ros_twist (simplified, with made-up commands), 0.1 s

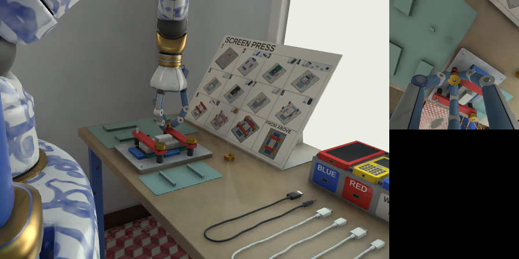R 385 -353 57, 1 2 -100, -95 -30 -1, 19, tips 0 -17 146, 15 10 146, -16 9 146. Base. Camera -441 -117 359, 88 -33 -35, -33 -94 6

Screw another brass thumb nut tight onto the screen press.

twist: {linear: {x: -0.002, y: -0.003, z: 0.004}, angular: {x: 0.00, y: 0.00, z: 0.16}}
gripper: {position: 0.006}
thumb: {thumb_x: 0.000, thumb_y: -0.045, thumb_z: 0.020}
index: {index_x: 0.066, index_y: 0.031, index_z: 0.030}
middle: {middle_x: -0.065, middle_y: 0.041, middle_z: 0.035}
cmd_vel: {linear: {x: 0.000, y: 0.000}, angular: {z: 0.00}}
